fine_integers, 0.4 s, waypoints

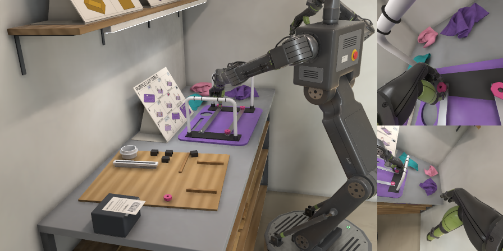R 353 -346 410, -1 0 -100, 100 -1 -1, 96, tips 15 -12 123, 21 106 124, 4 106 125, -13 107 122, -28 104 102. L 644 -14 44, 0 -1 -100, -84 55 0, 11, tips 9 -27 125, 21 -63 125, 7 -45 70, -10 -42 62, -21 -41 56. Base. Camera -748 1549 742, 68 -64 -36, -70 -71 -5
35268,-34553,41010,-22244,-22106,87,9600,1497,-1207,12305,2109,10567,12423,397,10634,12532,-1252,10671,12162,-2813,10437,10222,64359,-1445,4396,14921,-27567,39,1143,883,-2750,12461,2113,-6331,12527,654,-4454,7017,-976,-4181,6188,-2116,-4063,5595,0,0,0

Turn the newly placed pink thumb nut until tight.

35292,-34550,41008,-22248,-22112,91,9600,1492,-1200,12307,2113,10562,12425,393,10631,12533,-1256,10666,12164,-2816,10434,10224,64410,-1439,4384,14912,-27577,38,0,312,-4016,12315,2731,-5350,12314,651,-4455,6983,-983,-4177,6122,-2081,-4067,5609,-3,3,1
